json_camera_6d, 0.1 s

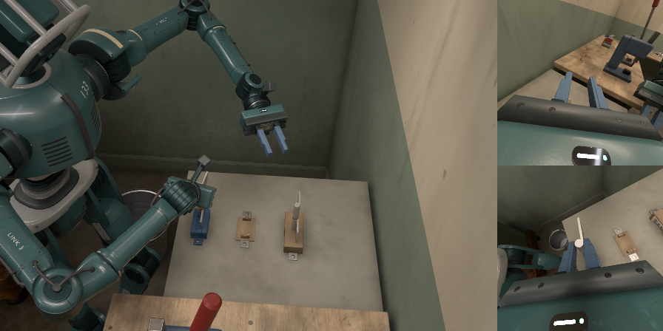R -127 57 1335, 10 -6 99, 96 27 -8, 15. L 68 -39 1300, 31 81 -50, -94 21 -26, 30. Base. Camera 1170, 2 -70 -72
{"right": {"position": [-0.127, 0.057, 1.335], "rotation": [0.266, -0.960, -0.091, 0.958, 0.273, -0.083], "gripper": 0.015}, "left": {"position": [0.068, -0.039, 1.300], "rotation": [0.108, -0.554, -0.826, -0.943, 0.206, -0.261], "gripper": 0.030}, "base": [0.000, 0.000, 0.000]}

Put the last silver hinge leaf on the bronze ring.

{"right": {"position": [-0.128, 0.048, 1.346], "rotation": [0.123, -0.992, -0.034, 0.991, 0.124, -0.045], "gripper": 0.000}, "left": {"position": [0.068, -0.038, 1.299], "rotation": [0.109, -0.552, -0.827, -0.942, 0.208, -0.263], "gripper": 0.030}, "base": [0.000, 0.000, 0.000]}
